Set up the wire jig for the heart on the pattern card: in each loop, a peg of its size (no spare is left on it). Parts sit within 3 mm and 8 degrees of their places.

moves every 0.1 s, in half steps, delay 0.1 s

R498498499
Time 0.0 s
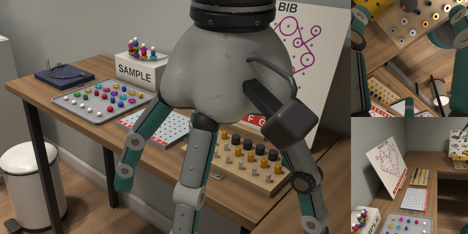C528 R509549312500600500427500568158t500410647i585472647m553573647r447573647l415472647e443410320

Ri502499499l498499499
Ri510497495l490497495
Ri519494489l481494489
Ri518494489l482494489
Ri516495489l484495489
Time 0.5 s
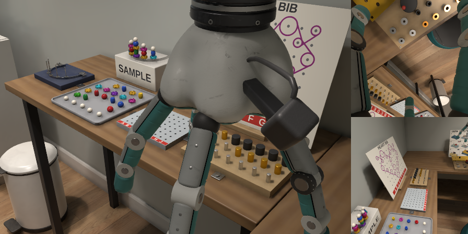C528 R509549312500600500427500568158t500410647i595469642m553573647r447573647l405469642e443410320

Ri512496491l488496491
hold
hold
R499500502
R500500511500506500500t500504500m498497500r502497500
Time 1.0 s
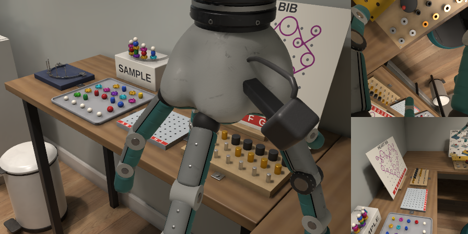C528 R509549312500600500427500568158t500410647i612463630m553573647r447573647l388463630e443410320

R501498522500512500500t500507500m496494500r504494500
R505498544500522500500t500510500m494492500r506492500
R508498562500532500500t500510500m494492500r506492500
R506498570500536500500t500509500m494492500r506492500
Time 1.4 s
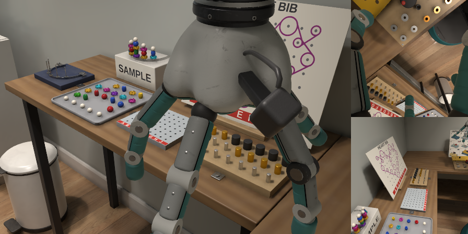C528 R510549317500600500434500575149t500417647i612463630m548567647r452567647l388463630e444410322

R503498573500536500500t500507500m494492500r506492500
R501498572501534498500t500505500m494491500r506491500
R498498574501534498500t500505500m494491500r506491500
R494498574502536501500t500506500m494491500r506491500
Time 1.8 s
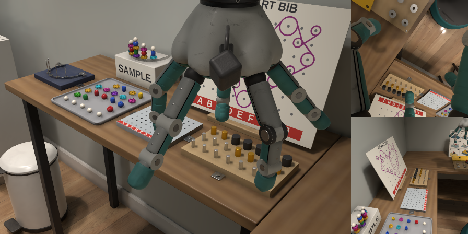C528 R512549333500600499456501590125t500428647i612463630m541556647r459556647l388463630e444410329

R494500574502536501500t500507500m493491500r507491500
R492500573500536500500t500508500m493491500r507491500
R489498574500536500500t500508500m493491500r507491500
R485498574503536499500t500508500m493491500r507491500
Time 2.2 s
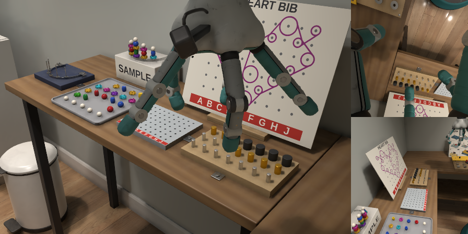C528 R511550350500600499483501599102t500436647i612463630m533546647r467546647l388463630e445411336

R483498573503536499500t500508500m493491500r507491500
R481498573500536500500t500509500m493490500r507490500
R479498572500536500500t500510500m493490500r507490500
R477498573502536501500t500510500m493490500r507490500
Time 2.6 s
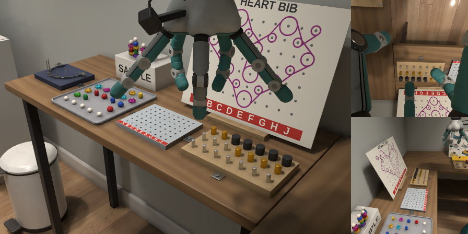C528 R507549367500600499511501599077t500447647i612463630m525535647r475535647l388463630e443412343

R473498571502536501500t500511499m493491499r507491499
R471498570503536499500t500511499m493491499r507491499
R469498571503534499500t500511500m493491500r507491500
R465498570500534500500t500511500m493490500r507490500
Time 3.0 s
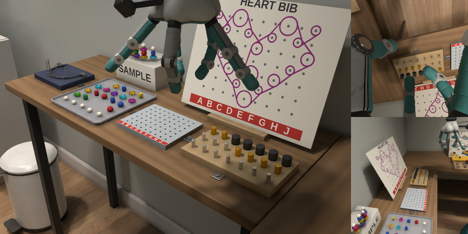C528 R502549384500600500538500593049t500460646i612463630m517523647r483523647l388463630e441412349

R463500569500536500500t500511500m497496500r503496500
R461500568502536501500t500511500m497496499r503496499
R459498567502536501500t500511500m498497500r502497500
R456498566502536501500t500504500m499498500r501498500
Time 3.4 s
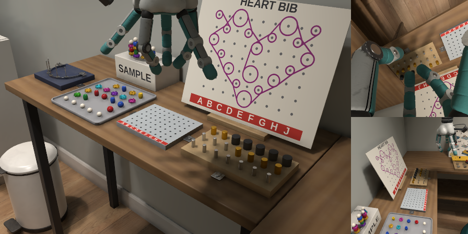C528 R494550400500600499561500579027t500474647i612463630m511516647r489516647l388463630e438413356

R454498565502536501500t500507496i499500500m495492496r505492496l501500500
R450498563500536500500t500501500i501500499m500499500r500499500l499500499
R449498561500536500500t500502500
R447498560502536501500t500506497i501500499m497496497r503496497l499500499
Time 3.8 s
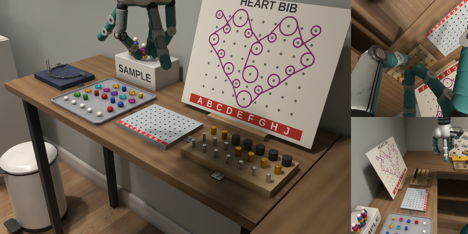C528 R484549415500600499581500559014t500482645i610464632m508511645r492511645l390464632e434414363

R446498559502536501500t500516491i498501502m491488492r509488492l502501502
R445498556502534501500t500500502i503499497m501502501r499502501l497499497
R447498551502532501500t500497502i503499497m500502501r500502501l497499497
R461498533502524501500t500492506m503507504r497507504
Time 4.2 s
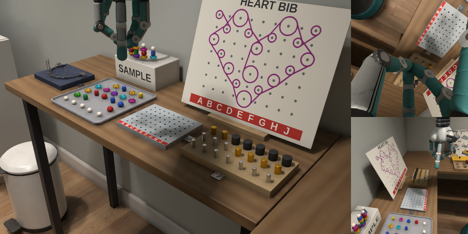C528 R472549429500600500594500535002t500491641i609465633m507506643r493506643l391465633e430415369

R478498516500514500500t500497502i504499496m502504502r498504502l496499496
R491498505500506500500i504499496l496499496
R498498499502502501500
hold
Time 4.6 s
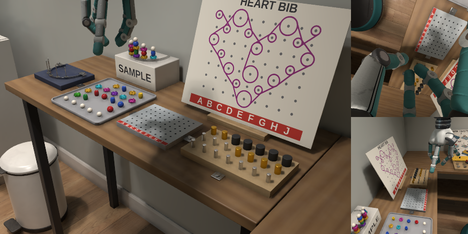C528 R466550434500600499597500523015t500484646i610465632m509513646r491513646l390465632e427416372

hold
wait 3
R500496496
hold
hold
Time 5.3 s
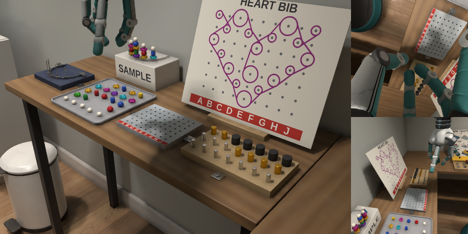C528 R466549434500600500597500523016t500484646i610465632m510513647r490513647l390465632e427416371

hold
B503502500
B512507500
B523512500
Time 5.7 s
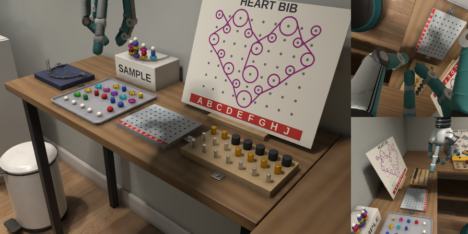C528 R466549435500600500597500523016t500484646i610465632m510513647r490513647l390465632e427416372

B530515499
B529515499
B521511500
hold
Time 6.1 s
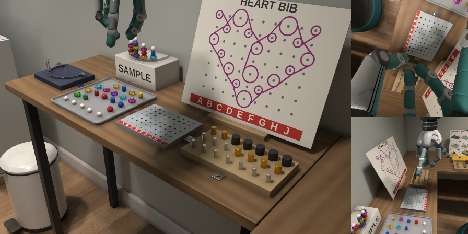C528 R470550449500600500597500522016t500484646i610465632m510513647r490513647l390465632e431416384

R498492486
hold
hold
hold
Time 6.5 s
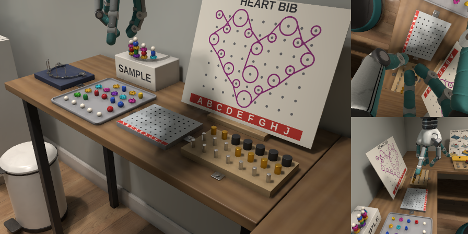C528 R470549448500600501597500522016t500484646i610465632m510513647r490513647l390465632e431415386

hold
hold
hold
hold
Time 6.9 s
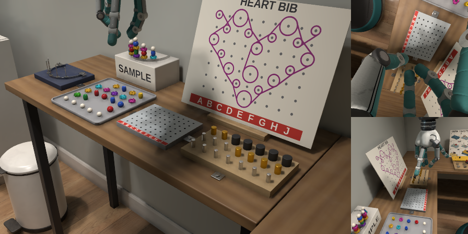C528 R470549449500600500597500523016t500484646i610465632m510513647r490513647l390465632e431416386

hold
hold
hold
R499496497e497506497
Re493512490
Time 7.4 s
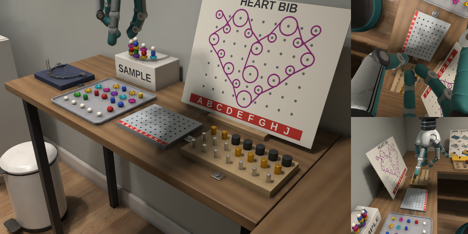C528 R470549449500600500597500523016t500484646i610465632m510513647r490513647l390465632e431416386

Re492516488
Re492518488
Re491520485
Re489524484
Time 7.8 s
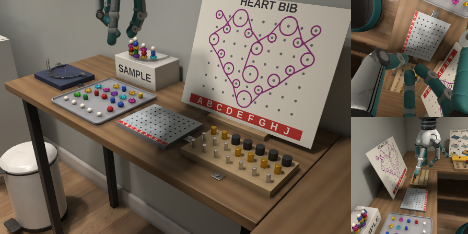C528 R470549449500600500597500523016t500484646i610465632m510513647r490513647l390465632e430419384

Re490526483
Re490528483
Re490528483
Re489528484
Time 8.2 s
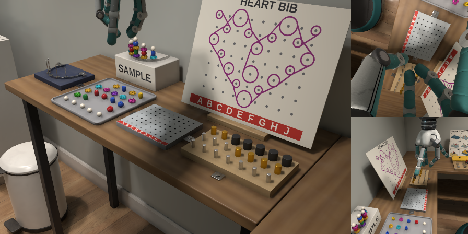C528 R470549449500600500597500523016t500484646i610465632m510513647r490513647l390465632e427424380

Re491528485
Re492526488
R502498496e493522490
R502500496e496518494
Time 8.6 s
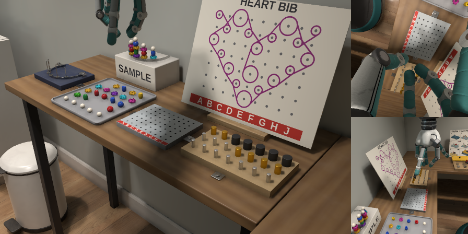C528 R470549449500600500597500523016t500484646i610465632m510513647r490513647l390465632e425430376

Re497514497
hold
hold
hold
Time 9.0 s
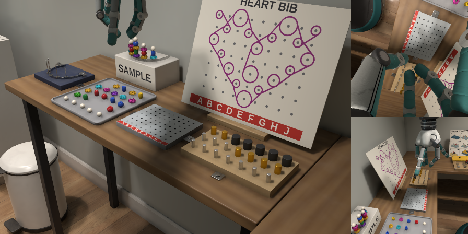C528 R470549449500600500597500523016t500484646i610465632m510513647r490513647l390465632e424433375

hold
R511512494500506500500
R525526489500514500500
R545548483500524500500
R561568476500532500500
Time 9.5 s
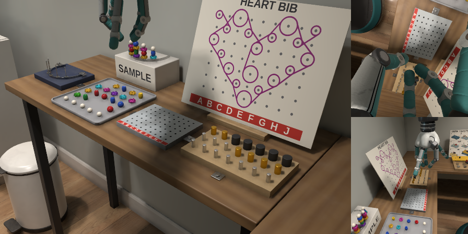C528 R473552448500600500598500518016t500484646i610465632m510513647r490513647l390465632e426434376

R569578473500536500500
R570578474501538498500
R570576474501538498500
R569576473501538498500
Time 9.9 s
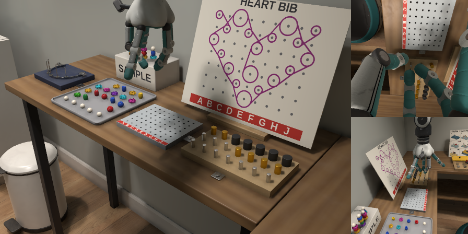C528 R487569443500600500600500491016t500484646i610465632m510513647r490513647l390465632e437442382

R569578473501538498500
R569578473501536498500
R568576475501536498500
R565574476501536498500
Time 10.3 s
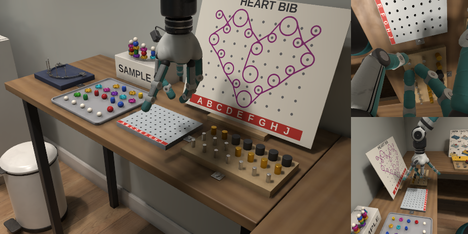C528 R503586438500600500593500463016t500484646i610465632m510513647r490513647l390465632e450453387

R555566478501530498500
R542554484501522498500
R522538490501512498500
R506528496
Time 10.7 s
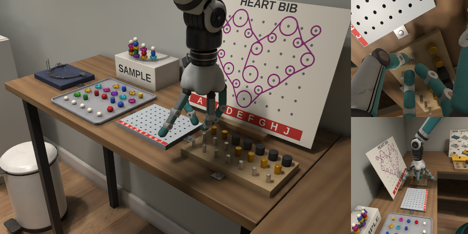C528 R514600434500600500583500444016t500484646i610465632m510513647r490513647l390465632e460465388

R498520499500500500500
R498514499
R498508499
hold
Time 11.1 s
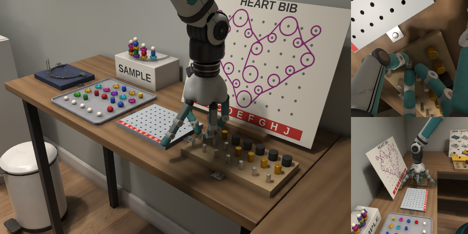C528 R516607434500600500581500441016t500484646i610465632m510513647r490513647l390465632e462469389

hold
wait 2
Rt500503500m498497500r502497500
Rt500504500m497496500r503496500
Rt500504500m497496500r503496500
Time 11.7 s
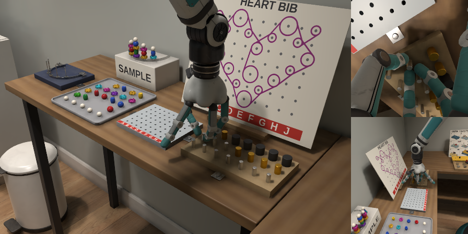C528 R516607434500600500581500441014t500485646i610465632m509512647r491512647l390465632e462469390

Rt500505500m497495500r503496500
Rm497495500r503495500
Rt500499500m497496500r504495500
Rt500503498i502499498m497497497r503497497l498499498
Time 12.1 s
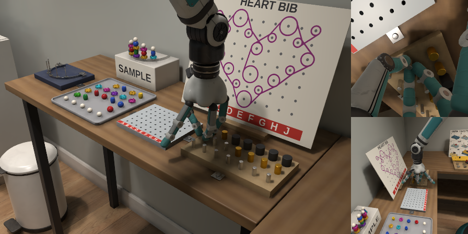C528 R516607434500600500581500441006t500489647i610465632m507508648r493509648l390465632e462469390

Rt500504497i500499500l500499500
R499492497i499500501l501500501
R499478497t500504498i498500501m498498498r502498498l501500501
R492462509l502501501
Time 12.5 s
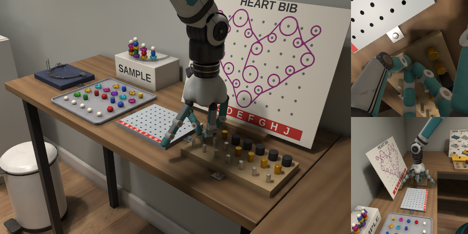C528 R516606434500600500581500441005t500489646i609465633m506508647r494509647l391464633e462469389

R479452528
R466458548i496502503l501501501
R454476565i495502504l505502503
R447490575
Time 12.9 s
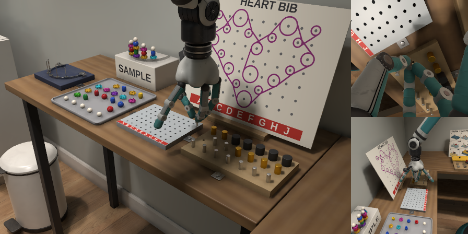C528 R511597442500600500581500441005t500489646i605466635m506508647r494509647l393465634e458464391

R447496577
R447498575
R447496575
R445502574502500501500
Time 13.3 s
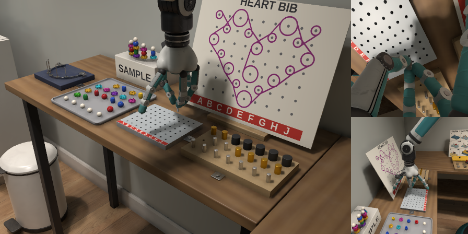C528 R499597459500600499581499441005t500489646i602467638m506508647r494509647l399467638e451466399

R447510575
R452518570
R457526564
R467528545
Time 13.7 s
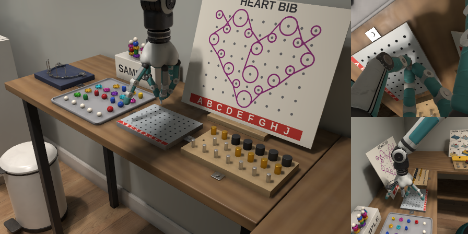C528 R488600476500600500581500441005t500489646i602467638m506508647r494509647l399467638e445473407

R483522519
R497512503m499497498r501497498
hold
hold
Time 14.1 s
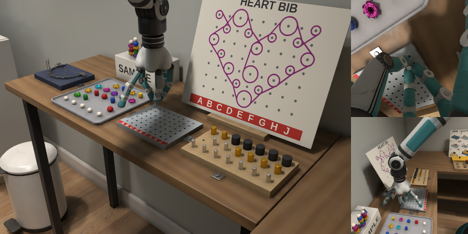C528 R484605481500600500581500441006t500489646i602467638m507508647r493508647l399467638e444479411

R499498497
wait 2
R501498498
R500500500
R498504499
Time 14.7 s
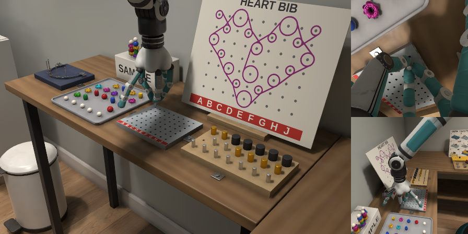C528 R484605481500600500581500441006t500489646i602467638m507508647r493508647l399467638e444479411

R499506497
R501506498
R501504498
hold
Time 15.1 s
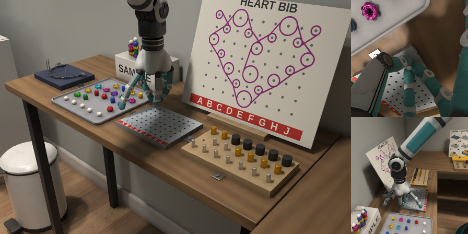C528 R484606481500600500581500441006t500489646i602467638m507508647r493508647l399467638e444480412

hold
hold
R500502496
R500506496t500503499m499498499r502498499
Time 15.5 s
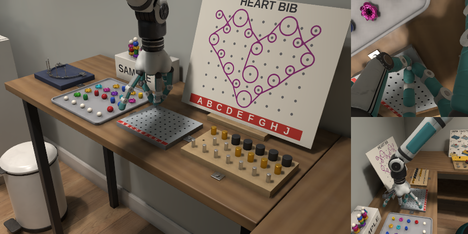C528 R484607481500600500581500441006t500489646i602467638m507508647r493508647l399467638e444480412

R501506498t500501500m500499500r501499500
R501502498t500499500m500501500r499500500
Rr499500500
R499500497t500499499m500501499r499501499
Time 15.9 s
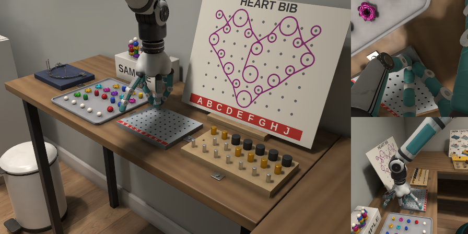C528 R484608481500600500581500441007t500488647i602467638m507509647r493509647l399467638e444481412

Rt500499500m501501500
R499496497t500497500m502503500r499503500
R499484497m502502500
R503472493i504499497m502502500r499502500l496499498
